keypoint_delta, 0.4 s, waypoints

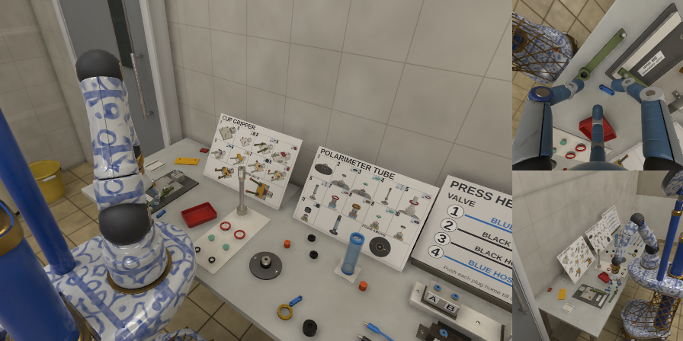R -400 744 847, -2 100 9, 43 -7 90, 47, tips 0 -32 147, 27 16 146, -27 16 147. Base. Camera 1631, 1 57 82, 100 -2 0

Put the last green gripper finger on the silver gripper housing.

R493532490488495485525505472i500500500m500500500 B500500500
